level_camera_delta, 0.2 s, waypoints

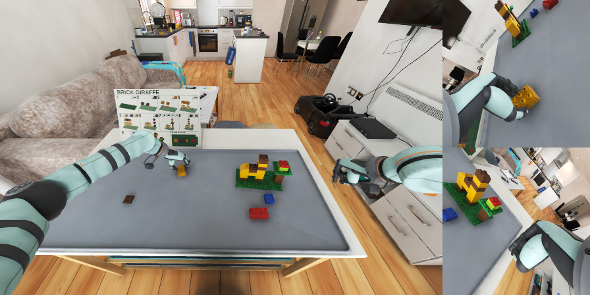R 360 395 272, 0 100 1, -10 -1 99, 0, tips 17 37 68, 14 40 104, 5 37 62. L -183 529 430, 0 100 0, -94 0 -34, 27, tips 13 -20 104, 18 -60 105, 4 -61 105. Base. Head 0 31. Camera 553, 0 68 73, 100 0 0

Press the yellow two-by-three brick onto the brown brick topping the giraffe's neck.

R500500500t500500500i500501501m500500500 L500496500500500500486t500498500i500503500m500502500 B500500500
